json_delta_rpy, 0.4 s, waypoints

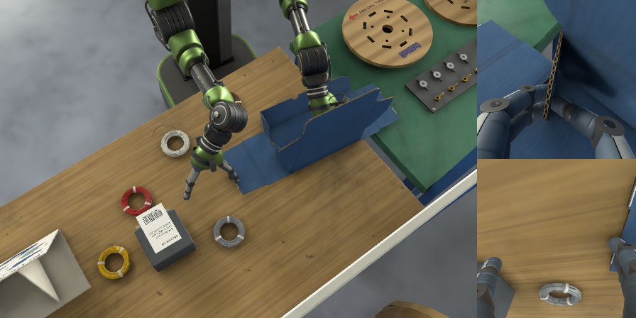R 685 -313 29, 34 -12 -93, 3 99 -11, 126, tips 0 -74 146, 12 68 149, -12 74 147. L 700 119 25, 54 42 -73, 60 -80 -1, 0, tips 0 0 141, 12 -13 146, -12 -14 145. Base. Camera 1121 -449 1217, -36 19 -91, 45 89 0

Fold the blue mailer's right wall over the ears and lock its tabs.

{"right": {"position": {"x": 1.8, "y": 3.3, "z": 14.6}, "rotation": {"roll": -0.2, "pitch": 0.1, "yaw": -0.2}, "thumb": {"thumb_x": 0.0, "thumb_y": -0.2, "thumb_z": -0.1}, "index": {"index_x": 0.0, "index_y": 10.6, "index_z": -3.8}, "middle": {"middle_x": 0.0, "middle_y": -0.4, "middle_z": 0.1}}, "left": {"position": {"x": -1.6, "y": 0.2, "z": -17.4}, "rotation": {"roll": -0.8, "pitch": 0.7, "yaw": 0.1}, "thumb": {"thumb_x": 0.0, "thumb_y": -13.8, "thumb_z": -7.7}, "index": {"index_x": 0.0, "index_y": 14.1, "index_z": -6.7}, "middle": {"middle_x": 0.0, "middle_y": 18.9, "middle_z": -6.7}}}
